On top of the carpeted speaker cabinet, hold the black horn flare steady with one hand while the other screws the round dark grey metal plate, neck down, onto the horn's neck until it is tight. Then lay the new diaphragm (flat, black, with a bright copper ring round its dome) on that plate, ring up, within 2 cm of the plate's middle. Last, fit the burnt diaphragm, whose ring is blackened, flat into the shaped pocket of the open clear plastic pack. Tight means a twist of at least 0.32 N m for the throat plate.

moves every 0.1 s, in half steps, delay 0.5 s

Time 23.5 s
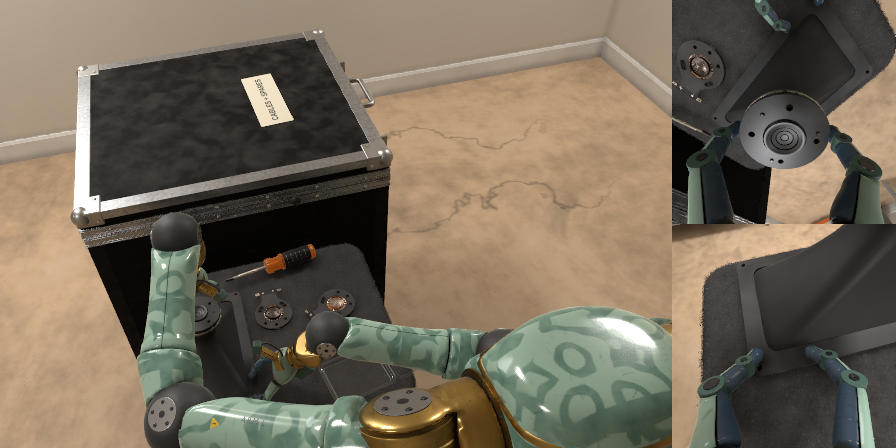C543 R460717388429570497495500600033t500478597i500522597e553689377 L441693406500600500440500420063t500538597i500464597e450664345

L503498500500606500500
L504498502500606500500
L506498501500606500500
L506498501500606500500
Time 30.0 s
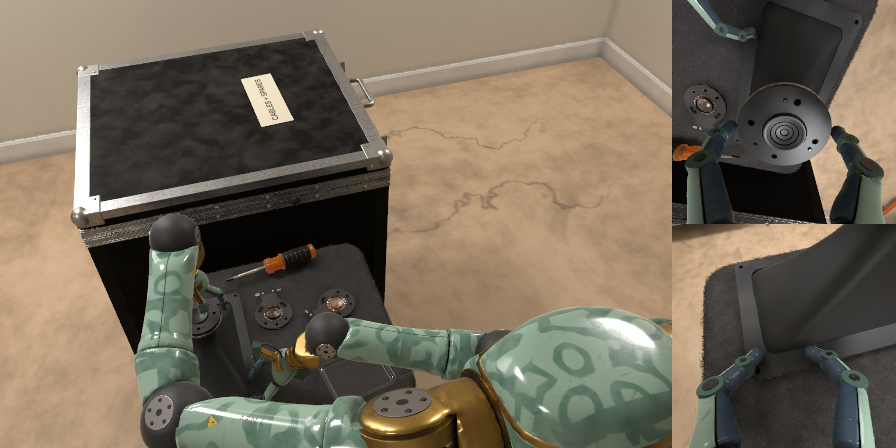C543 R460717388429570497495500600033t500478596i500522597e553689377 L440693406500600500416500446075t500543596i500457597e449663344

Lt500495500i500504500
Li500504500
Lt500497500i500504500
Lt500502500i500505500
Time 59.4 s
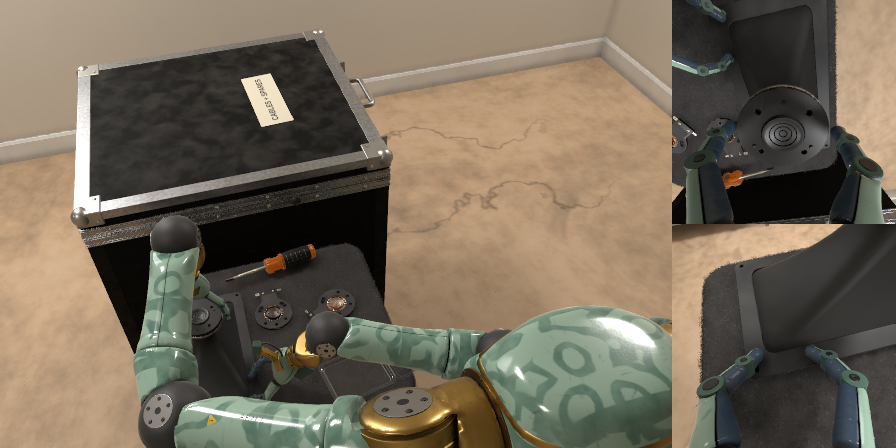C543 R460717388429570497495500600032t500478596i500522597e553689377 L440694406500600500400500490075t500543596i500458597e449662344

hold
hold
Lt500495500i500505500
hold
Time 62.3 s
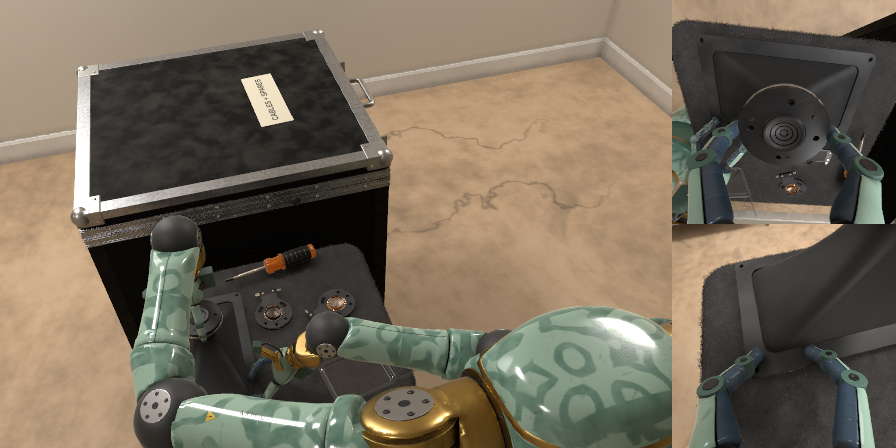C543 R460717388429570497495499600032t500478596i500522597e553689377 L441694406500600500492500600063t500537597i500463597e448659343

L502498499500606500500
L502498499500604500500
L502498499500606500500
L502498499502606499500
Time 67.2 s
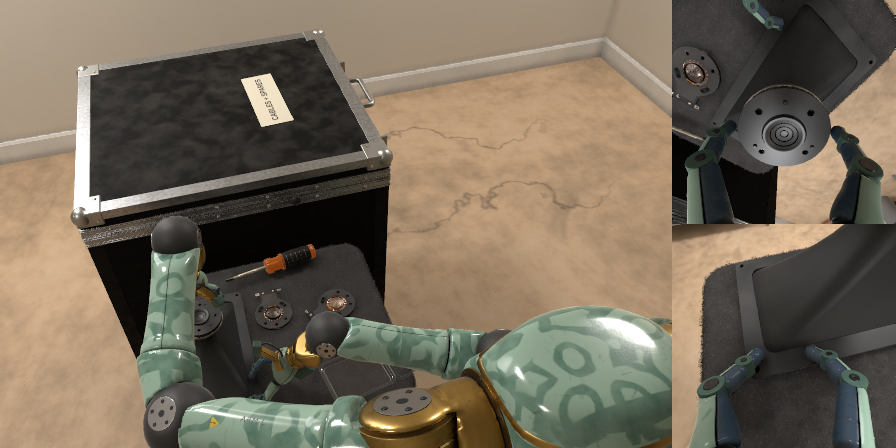C543 R460717388429570497495500600032t500478596i500522597e553689377 L440695406500600500442500419075t500543596i500457597e450664345

hold
Li500505500
Lt500501500i500502500
Lt500493501i500513501
Lt500484501i500524499
Lt500480500i500531496
L503498498500506500500i500531496
L503498498500542500500t500479499i500532495
L502498499501582502500
Ri500503502 L502498499501602502500
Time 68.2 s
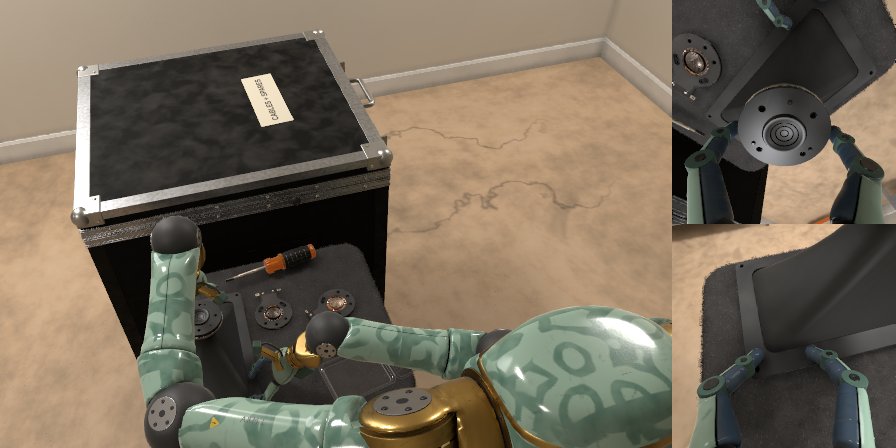C543 R460717388429570497495500600032t500478596i500522597e553689377 L440695406500600500444500417066t500539597i500462597e450664345

L503498498500606500500
L502498499500606500500
Rt500494501 L502498499500606500500
L502498499500606500500
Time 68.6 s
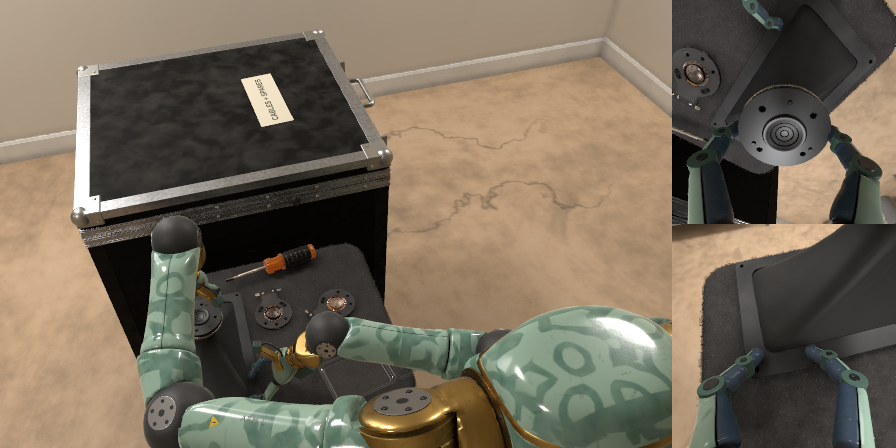C543 R460717388429570497495500600032t500478596i500522597e553689377 L440695406500600500428500431064t500538597i500463597e450664345

L502498499500608500500
Ri500504501 L502498499500608500500
L502498499500606500500
L502498499500606500500
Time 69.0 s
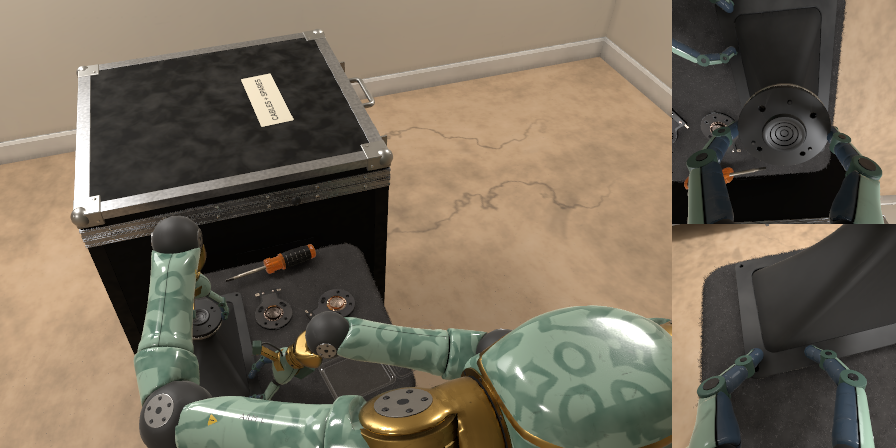C543 R460717388429570497495499600032t500478596i500521597e553689377 L440695406500600500401500510063t500538597i500463597e449662344

L502498499501606502500
L502498499501606502500
L502498499500606500500
L502498499500606500500
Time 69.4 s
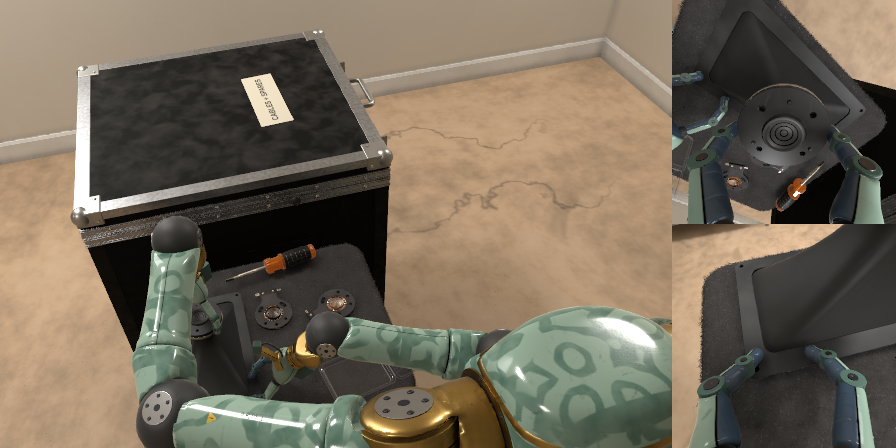C543 R460717388429570497496499600032t500478596i500522597e553689377 L441695406500600500430500571063t500537597i500463597e449661344

L502498499500606500500
L502498499500606500500
L502498499500606500500
L502498499500608500500
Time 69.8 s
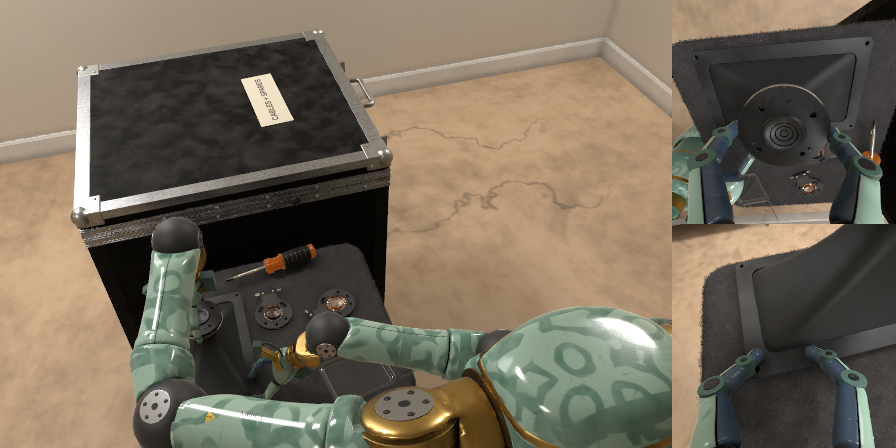C543 R460717388429570497495499600032t500478596i500522597e553689377 L441695406500600500499500600063t500537597i500463597e448660343

L502498499500608500500
L503498500500606500500
L503498500500606500500
L503498500500606500500
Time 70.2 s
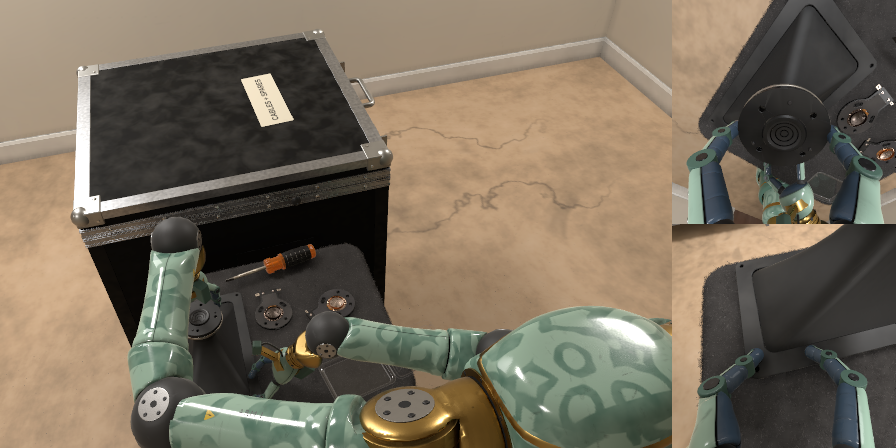C543 R460717388429570497495499600032t500478596i500522597e553689377 L440695406500600500576500565063t500538597i500463597e448658343

Ri500504501 L502498499500606500500
L502498499500606500500
Ri500504500 L503498500500606500500
L503498500500606500500
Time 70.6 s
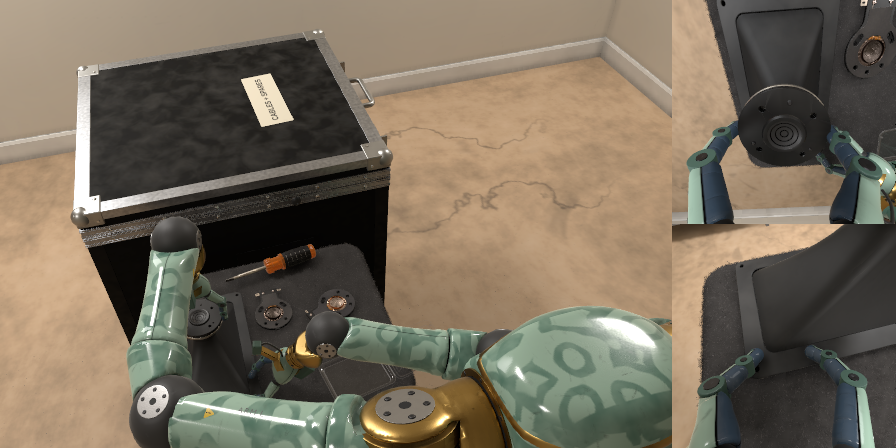C543 R460717388429570497495499600032t500478596i500522597e553689377 L440695406500600500600500502063t500538597i500463597e448658343

L502498499500600500500
L502498499500564500500
L503498498500524500500
hold
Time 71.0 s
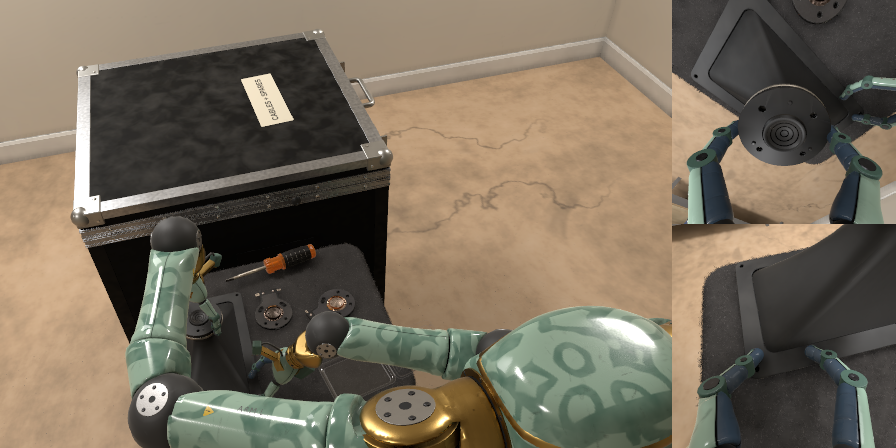C543 R460717388429570497495500600032t500478596i500522597e553689377 L440695406500600499566499425063t500538597i500463597e448657343

Ri500503501
Lt500485500i500525498
L502498499500498500500t500495500i500509500
L502498499502492499500t500501500i500499500
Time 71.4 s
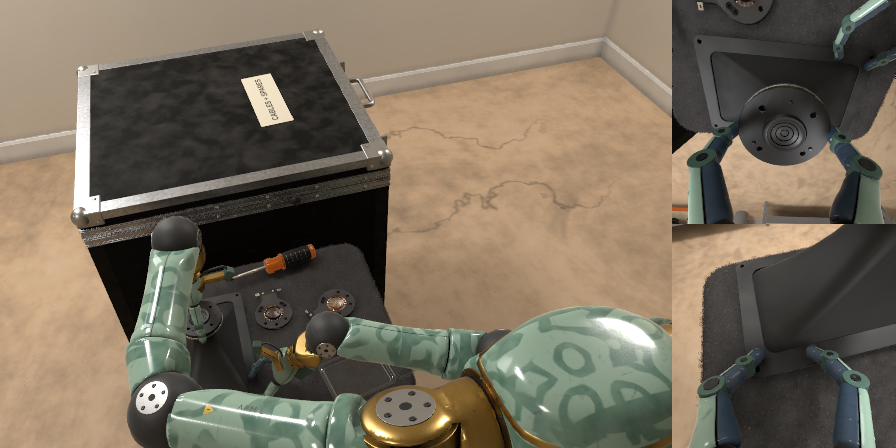C543 R460717388429570497495500600033t500479596i500522596e553689377 L440695406500600500524500403063t500538597i500463597e448657343

L502498499502474499500t500503500i500497500
L503498498500452500500t500504500i500495500
Ri500503502 L504498499498422501500
L503498500501398502500
L502498499501386502500t500501500
L500498497500382500500
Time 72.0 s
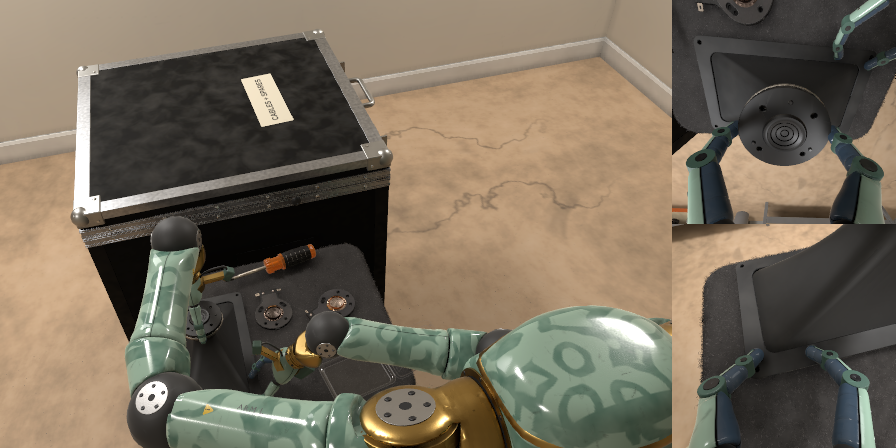C543 R460717388429570497495500600033t500478596i500522596e553689377 L440695406501600500528500404067t500539597i500462597e447657343

Rt500494500 L502498499500380500500
L502498499500380500500
L502498499500382500500
L502498499500382500500
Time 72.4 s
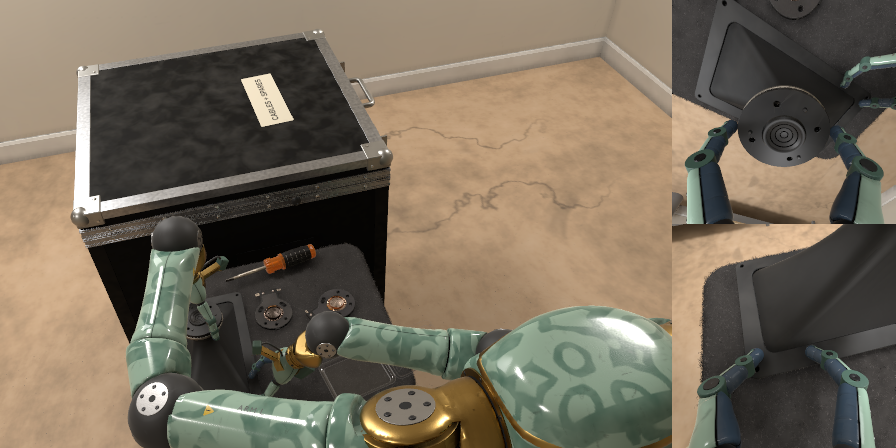C543 R460717388429570497495500600033t500478596i500522597e553689377 L441695406500600500579500438074t500543597i500458597e448657343

Rt500498500i500499500 L503498498500382500500
Rt500508499i500488498 L503498498500382500500
Rt500516497i500479493 L502498499500382500500
Rt500522494i500471488 L502498499498382501500
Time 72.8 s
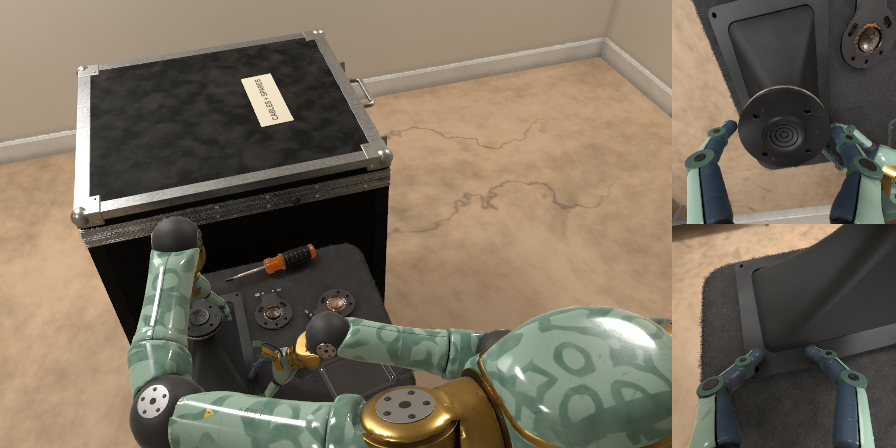C543 R460717388429570497496499600033t500477596i500522597e553689377 L440695406500600500600500510075t500543597i500458597e448658343

Ri500476490 L502498499498380501500
Rt500497502i500515505 L503500500500380500500
Rt500488504 L503498500501382502500
R504508502t500483505 L503498498501382502500
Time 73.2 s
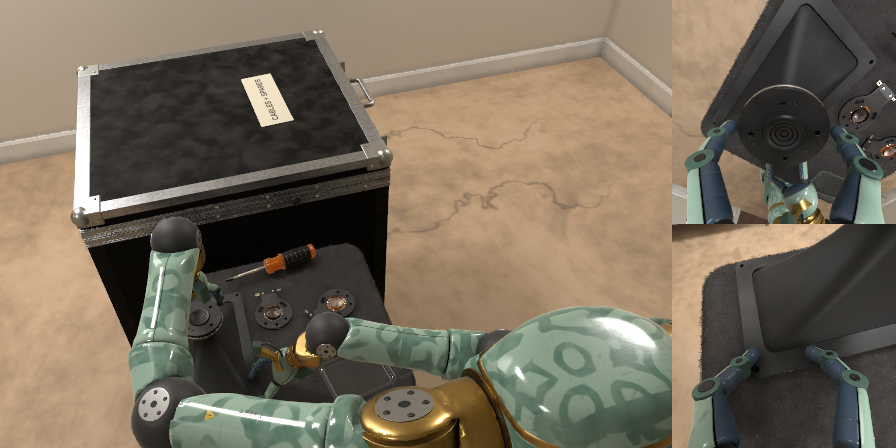C543 R460717388429570497495499600036t500475596i500522596e553689377 L440695406500600500557500582075t500543597i500458597e448659343

R504512499t500483504i500514503 L503498498500382500500
R503512498t500483503i500513502 L502498499500382500500
Rt500482503i500514502 L502498499500382500500
R503510498t500481502i500514502 L502498499500380500500
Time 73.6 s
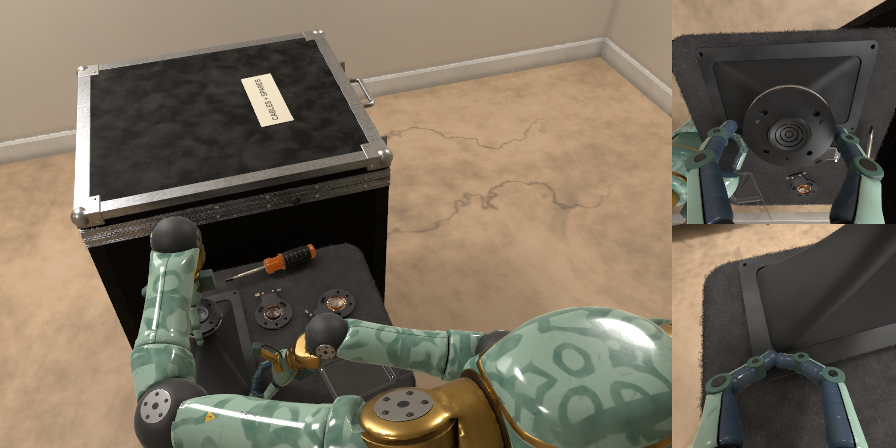C543 R460717388429570496495500600000t500490592i500500589e553689377 L440695406500600500473500596075t500544596i500458597e449660344

Rt500482502i500513502 L502498499500380500500
Rt500482502i500512502 L502498499500382500500
Rt500481502i500512502 L502498496500382500500
Ri500512502 L502500496500390500500
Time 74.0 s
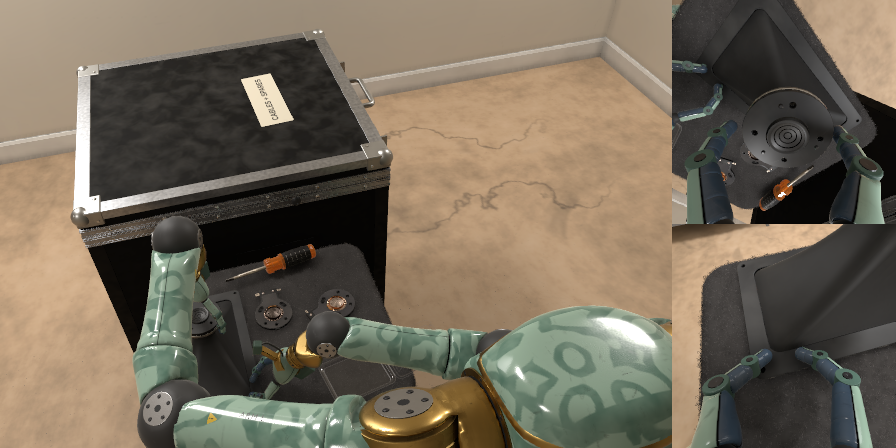C543 R460717388429570497495500600021t500484595i500516595e553689377 L440695406500600500405500532075t500543597i500458597e449662344

R502510496t500480501i500512502 L502498499500430500500
Rt500479501 L502498499500472500500
R502510496
Ri500512502
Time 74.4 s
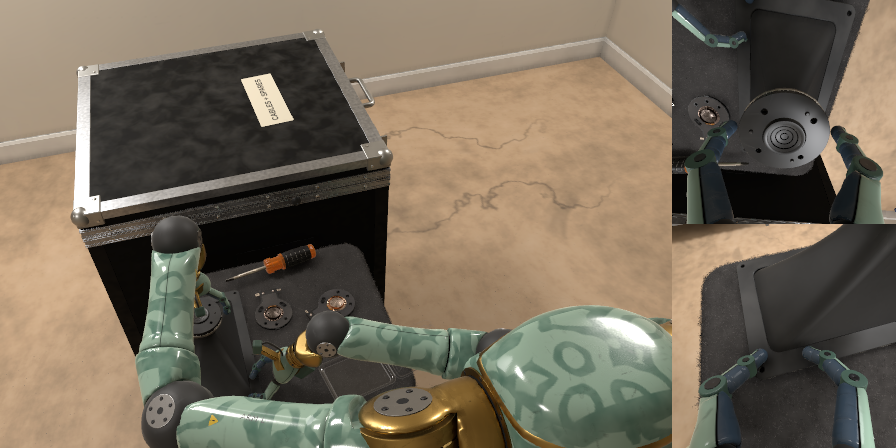C543 R460717388429570497496500600028t500481595i500520596e553689377 L440695406500600500414500448075t500543597i500458597e450664344

Rt500479500 Lt500494500i500505500
hold
Rt500479500
R503510498i500510501 Li500499500
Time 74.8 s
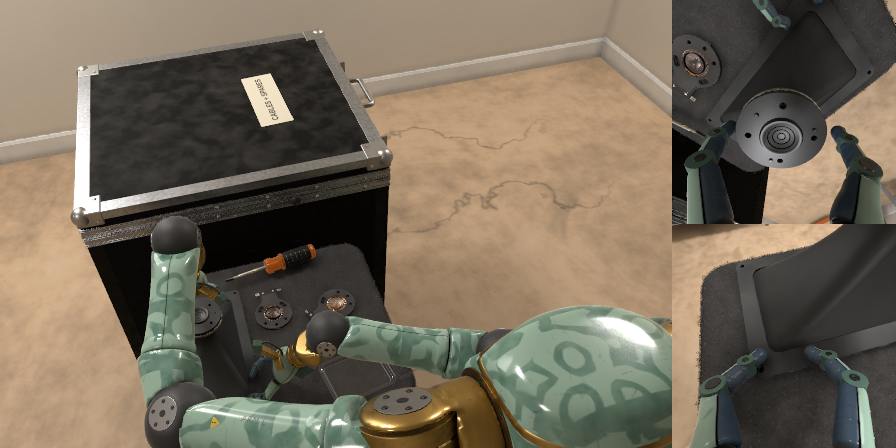C543 R460717389429570497496500600029t500481596i500521596e553689377 L440695406500600500444500417075t500543597i500458597e450664345

Rt500509500i500508501 Lt500499500
Rt500516500i500507501 Lt500499500
R503510500t500516500i500506501 Lt500501500i500506501
Lt500493501i500517502
Ri500505502 Lt500485500i500528499
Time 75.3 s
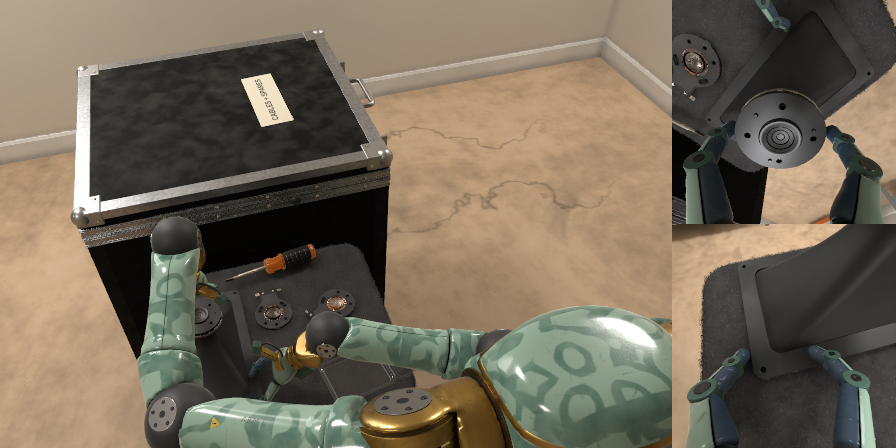C543 R460717388429570497495499600050t500463596i500525597e553689377 L440695406500600500444500417068t500538597i500459596e450664344

Rt500504500 Lt500481499i500533497
Rt500505500i500503502 L500498497500508500500
L500498497500544500500t500481498i500532496
Rt500506499i500502501 L502498499501582502500
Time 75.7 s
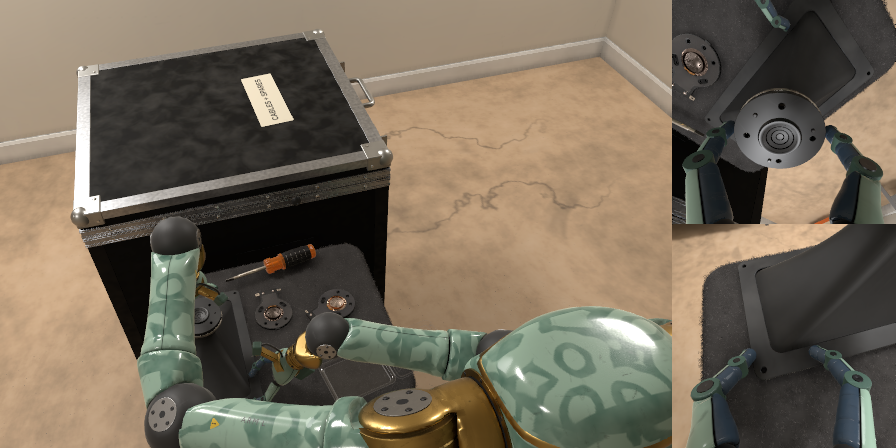C543 R460717388429570498495499600040t500474596i500525597e553689377 L440695406500600500444500417068t500538597i500459597e450664345

Rt500507499 L502498499501602502500
Ri500501502 L502498499500606500500
Rt500508499i500500502 L502498499500606500500
Ri500499502 L503498500500606500500
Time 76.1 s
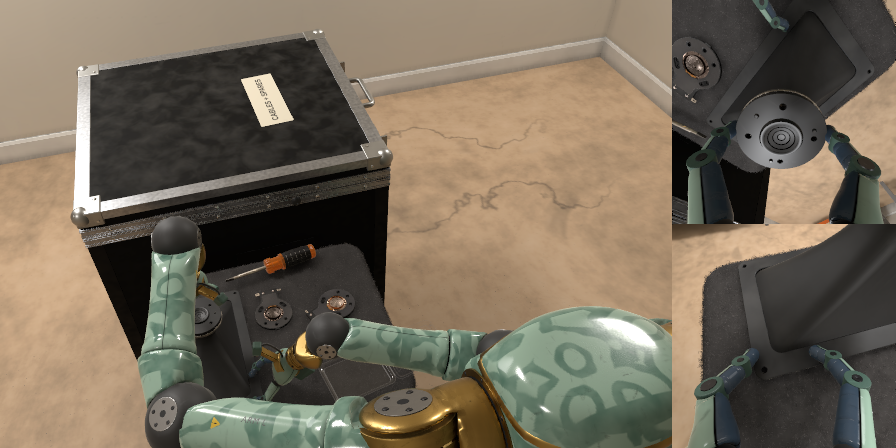C543 R460717388429570497495499600039t500475597i500525597e553689377 L440695406500600500433500426063t500536597i500461597e450664345

Rt500509499 L504498499500606500500t500479499i500529497
Ri500498501 L504498499500606500500
Rt500510498i500497501 L504498499500606500500
L504498499500606500500t500479499i500526497
